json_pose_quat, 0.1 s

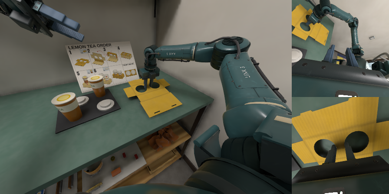R 560 -355 48, 17 -2 -99, -9 -100 1, 27. L 479 -59 347, -42 -79 -44, -80 10 59, 35. Base. Head -32 36. Camera 103 -47 358, 68 -43 -59, -54 -84 0
{"right": {"position": [0.560, -0.355, 0.048], "rotation": [0.007, 0.996, -0.042, 0.084], "gripper": 0.027}, "left": {"position": [0.479, -0.059, 0.347], "rotation": [0.521, 0.666, -0.526, 0.094], "gripper": 0.035}, "base": [0.000, 0.000, 0.000], "head": [-0.567, 0.629]}

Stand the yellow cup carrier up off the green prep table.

{"right": {"position": [0.545, -0.312, 0.076], "rotation": [0.010, 0.987, -0.051, 0.153], "gripper": 0.000}, "left": {"position": [0.484, -0.059, 0.334]}, "head": [-0.565, 0.628]}
